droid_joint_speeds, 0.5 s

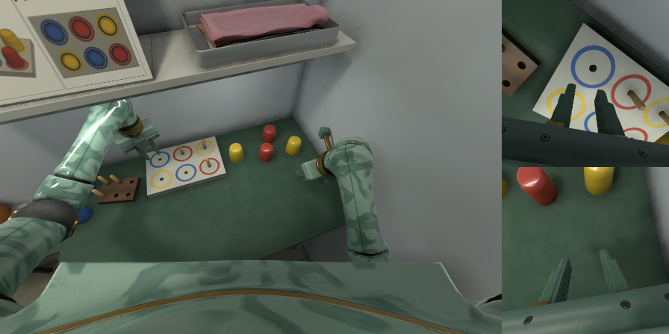R joints 7 6 -10 123 53 -123 37, 420 -180 101, 39 15 -91, 35 -94 0, 40. L joints 36 32 -20 85 87 -132 102, 495 348 92, 1 0 -100, 63 -77 1, 28. Torso joints 384. Base. Head 0 58. Camera 120 0 606, 53 0 -85, 0 -100 0

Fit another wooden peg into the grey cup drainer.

[0.00, 0.00, 0.00, 0.00, 0.00, 0.00, 0.00, 0.63, -0.38, 0.35, 0.33, 0.17, 0.12, 0.13, -0.31, 0.75, 0.000, 0.000, 0.000, 0.000, 0.00, 0.00]
